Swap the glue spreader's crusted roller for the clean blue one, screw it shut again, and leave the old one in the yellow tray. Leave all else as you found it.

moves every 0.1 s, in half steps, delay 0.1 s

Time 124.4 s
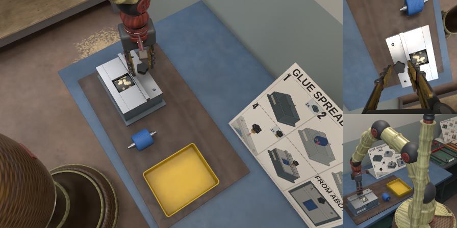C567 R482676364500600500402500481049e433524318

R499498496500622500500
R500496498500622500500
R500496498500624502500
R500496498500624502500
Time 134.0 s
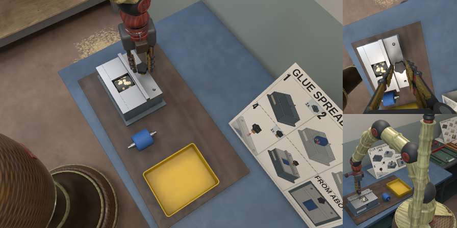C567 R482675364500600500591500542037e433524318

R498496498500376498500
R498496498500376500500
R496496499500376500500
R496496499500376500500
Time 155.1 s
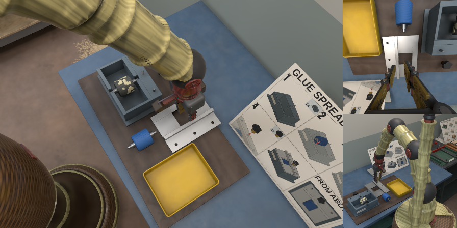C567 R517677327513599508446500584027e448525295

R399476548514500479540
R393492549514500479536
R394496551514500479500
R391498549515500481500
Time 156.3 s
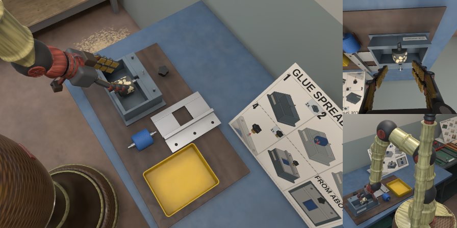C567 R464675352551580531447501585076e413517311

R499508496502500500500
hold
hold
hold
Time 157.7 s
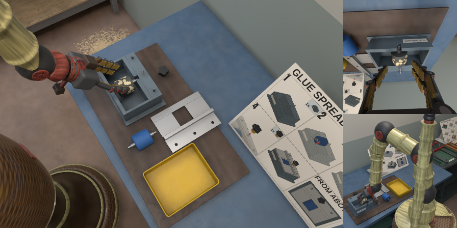C567 R464677352551580532446500584076e415519313

R511536504e528536531
R513550506e533548534
R511548506
R507540503
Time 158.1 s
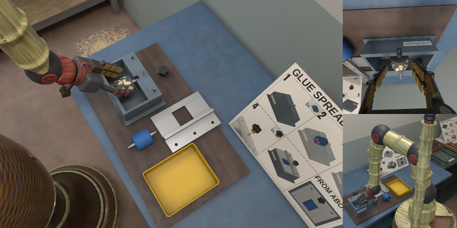C567 R466685354550580532447500584076e420525318

R504532497
R501516496
hold
R500498498
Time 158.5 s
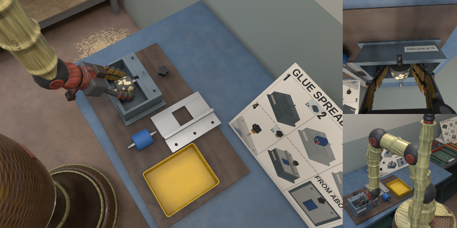C567 R467691354551580532447500584076e423532321

R500498498500500502466
R500498498
R500496498500500500500
hold
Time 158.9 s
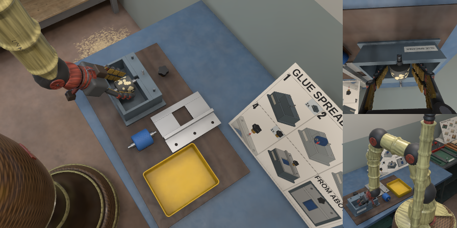C567 R467691354550580532447500585074e423532321

hold
hold
hold
hold
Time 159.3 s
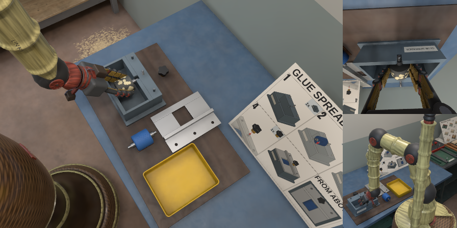C567 R466691354550580532446500584055e423532321

hold
hold
hold
hold
R502472498
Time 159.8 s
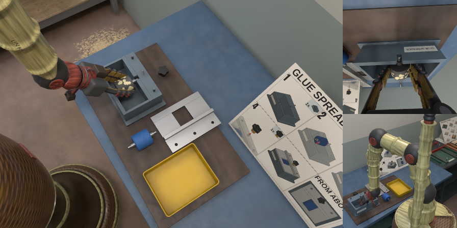C567 R466691354550580532446500584055e423532321

R501448496
R506424491
R512424477
R533442449
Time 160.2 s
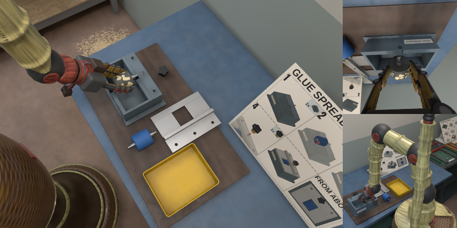C567 R467681353550580532446500584055e420524317

R552470421
R565490400
R568494397
R566496396
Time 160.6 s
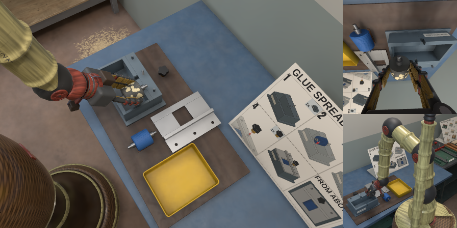C567 R478676337550580533446499584055e424517303

R564496396
R562496399
R564496398
R564496398498500498500
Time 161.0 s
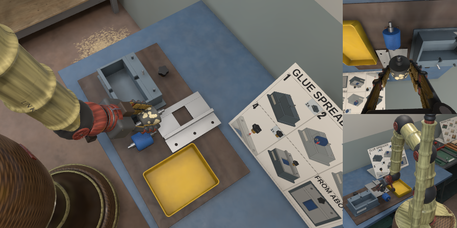C567 R491676317549580533446499584055e434517287

R566494400
R563496401
R563496401
R561500401
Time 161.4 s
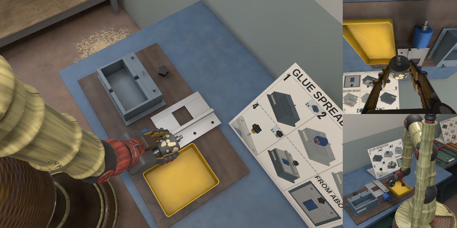C567 R504676296549580533445499584055e442518272

R557506406
R542522431
R523534461
R508534486
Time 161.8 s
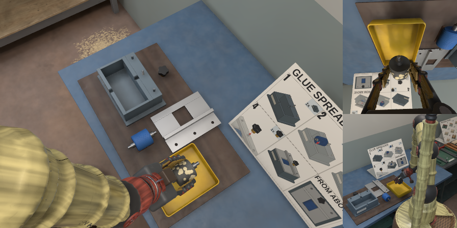C567 R515680279549580533445499584055e450522259

R500522498
R494510501
R496504501
hold
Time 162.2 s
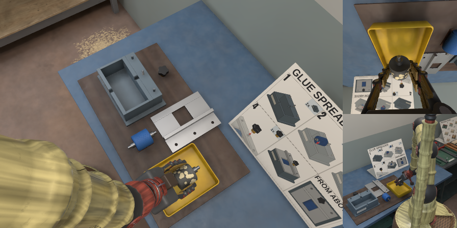C567 R515685278550580532446500584055e453527258

hold
hold
hold
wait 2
R494496501
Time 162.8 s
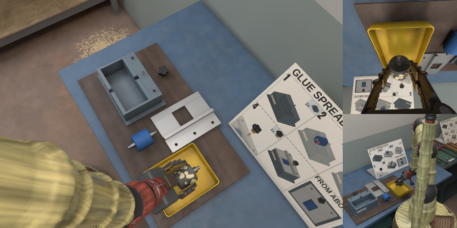C567 R516685278550580532446500584055e454528258

R494494501
R494494501
hold
hold
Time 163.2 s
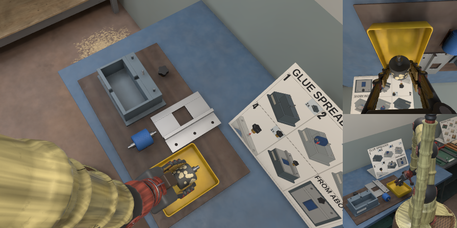C567 R515685279550580532446500584055e453528258

hold
R498516500
R498538500
R496550499500500498500
R498542498
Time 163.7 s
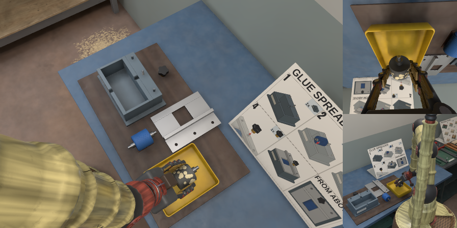C567 R515689279550580533446499584055e456531258

R498528498
R496516499
R496506499
R498502498
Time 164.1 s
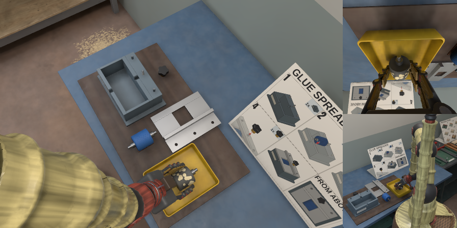C567 R515697279550580532446500584055e459538257

R498500500
hold
hold
R498496500
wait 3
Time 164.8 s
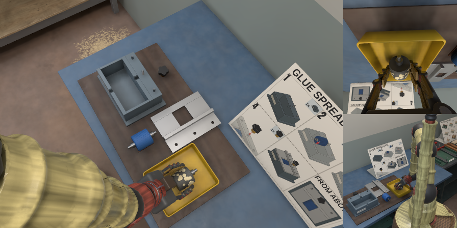C567 R515697278550580532446500584055e459539258

hold
hold
hold
hold
R498496500500500500521
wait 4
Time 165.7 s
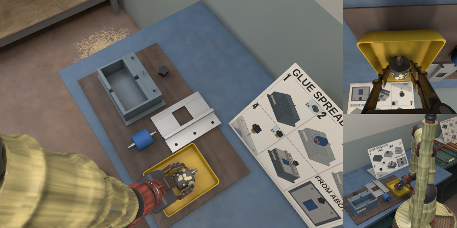C567 R515697279550580532446500584055e459539258

hold
hold
hold
R496492499
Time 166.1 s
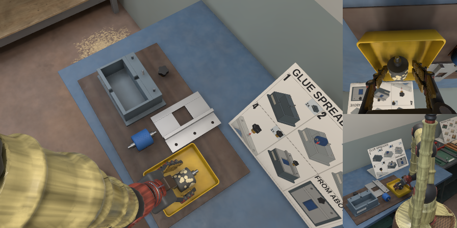C567 R515697279550580532446500584076e459539258

R496470499
R494444501
R484418511
R464414527
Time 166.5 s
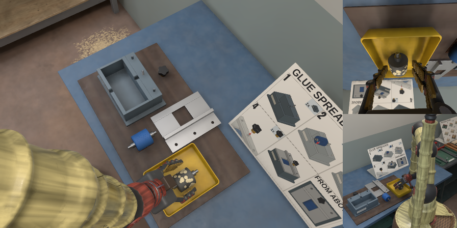C567 R515692278550580532446500584076e457534258

R440440548
R421474564500502500500
R410496572
R410498572
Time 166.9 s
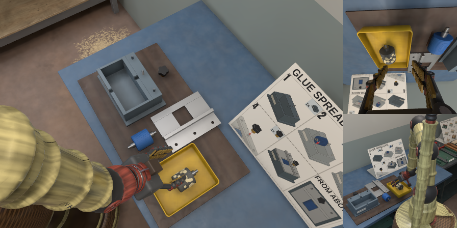C567 R505680287551580532447501584076e446522265

R410498572502500500500
R413498567
R429502554
R450508538
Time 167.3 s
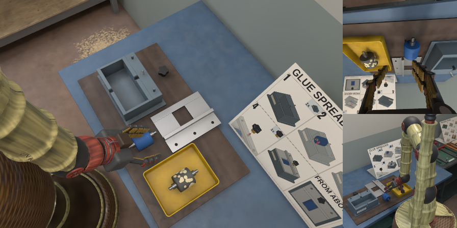C567 R487680302551580531448501585076e438521277

R475514519
R491514506
R498512498
R498506498
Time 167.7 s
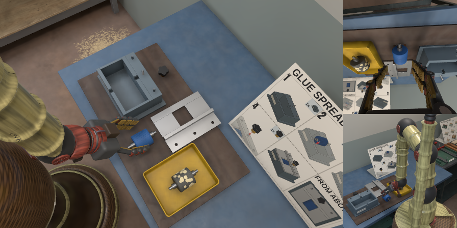C567 R481682307552580531447501585076e437523283

hold
hold
R498498498
R500498498500502500500
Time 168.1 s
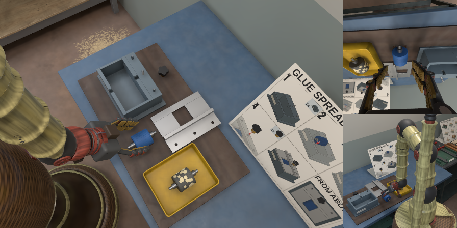C567 R480684307551580531447500585076e438524283

hold
R498496500500500500500
R498500500
R503518504
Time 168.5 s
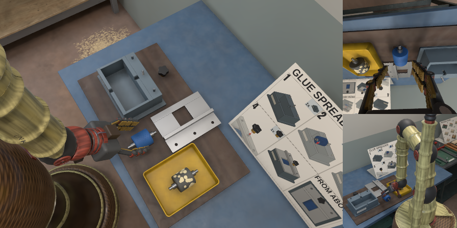C567 R481684307551580531448500585076e438524283

R507536507
R508548509
R507546507
R503542504
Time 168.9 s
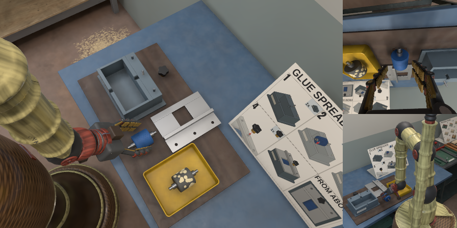C567 R482691308551580531448500585076e442531285

R500530502
R498516500
hold
hold
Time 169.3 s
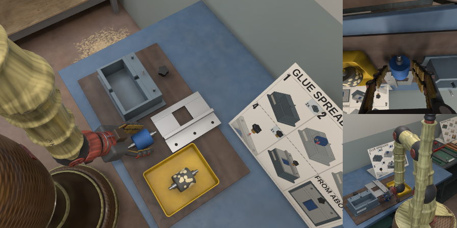C567 R483698309551580531447500585076e446538287

R498496498500500500466
hold
hold
hold
hold
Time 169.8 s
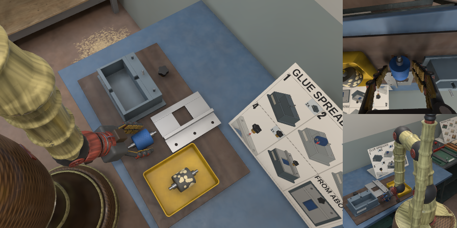C567 R483698309551580531447500585075e446538287

hold
hold
hold
hold
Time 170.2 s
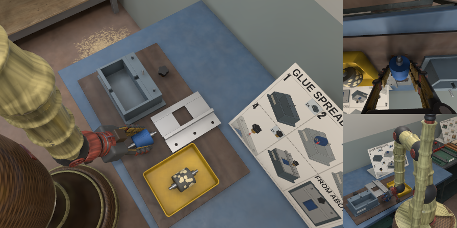C567 R483698309551580531447500585055e446538287

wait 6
R500498498
hold
hold
R500474498
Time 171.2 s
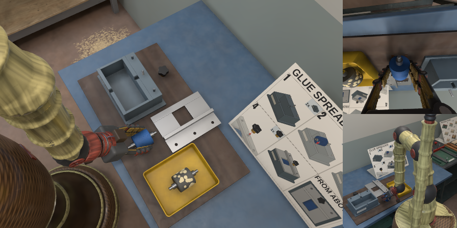C567 R483698309551580531447500585055e446538287

R500446500
R497412505
R491398516
R480412545
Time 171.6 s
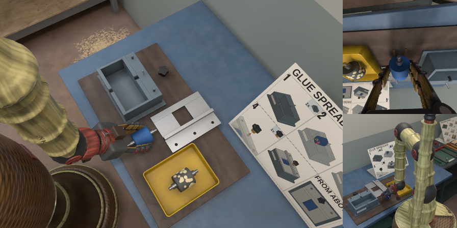C567 R483689309551580531448500585055e441529285

R470440577
R464468598
R459486607
R459494607502498502500
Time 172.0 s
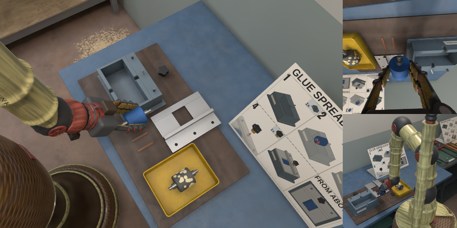C567 R478676322551580530448501585055e428517293

R457496604502496502500
R458494602
R461500593
R474514566
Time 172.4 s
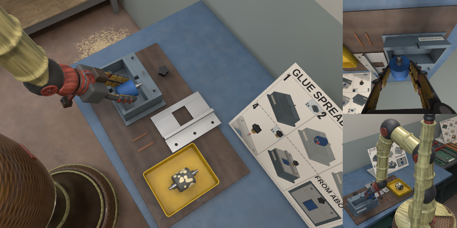C567 R470676344551581531447501585055e420518308

R486528535
R496528511
R500518498
R501508496
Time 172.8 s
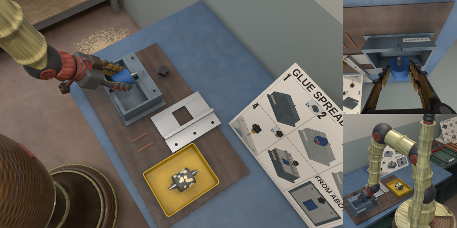C567 R466682354550581531447501585055e418523316

R499504496
hold
hold
hold
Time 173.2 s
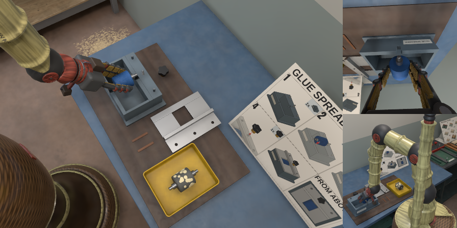C567 R466683354550580532447500585055e419525317

hold
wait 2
R501496494
hold
hold
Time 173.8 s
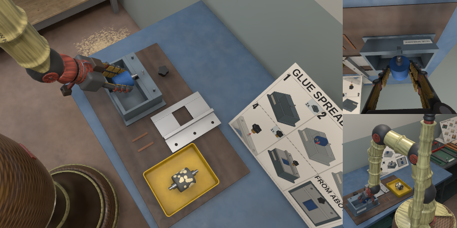C567 R466683354550580531447500585055e419525317

hold
hold
R502502498
R501506496
R499508496
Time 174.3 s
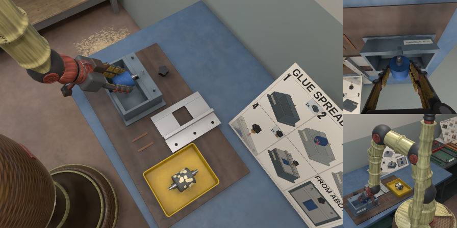C567 R467684354550580531447500585055e419525317

R499508496
R500508498
R500508498
R500508498
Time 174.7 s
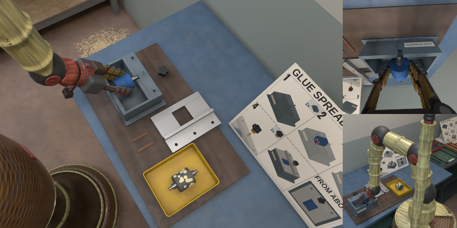C567 R466687354550580531447500585055e420527318

R499508496
R499508496
R499494496
hold
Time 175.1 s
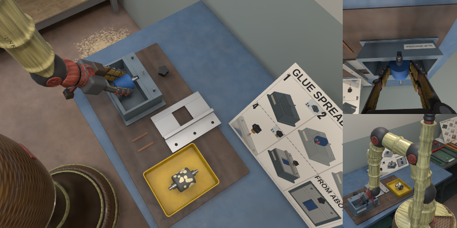C567 R466689354550580531447500585055e421529319

hold
hold
hold
hold
